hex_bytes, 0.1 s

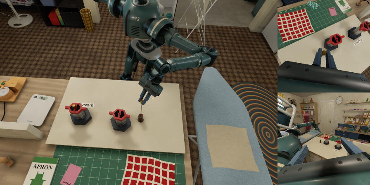R -343 464 1056, 42 12 -90, -87 -24 -43, 110. L 31 705 409, -40 82 -40, -70 0 71, 15. Base. Camera 980, 1 84 55, 100 -2 0

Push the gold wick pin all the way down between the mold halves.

8008008008008008000008E885F7AC800800800EE6800800800
